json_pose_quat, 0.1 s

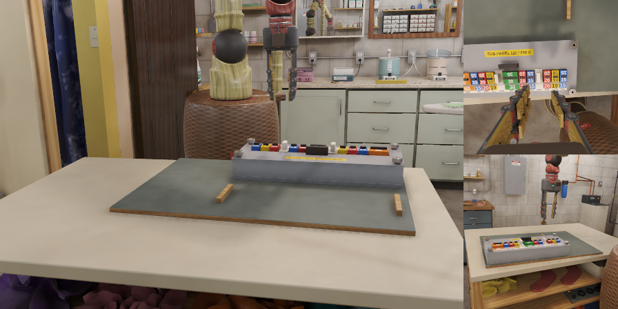R 530 81 235, 1 2 -100, -38 -92 -2, 40. Camera 1852 -234 410, -96 12 -25, 13 99 -3
{"arm": {"position": [0.530, 0.081, 0.235], "rotation": [0.010, -0.981, 0.195, -0.003], "gripper": 0.040}}

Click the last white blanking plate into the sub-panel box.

{"arm": {"position": [0.514, 0.079, 0.243], "rotation": [0.010, -0.981, 0.195, -0.001], "gripper": 0.070}}
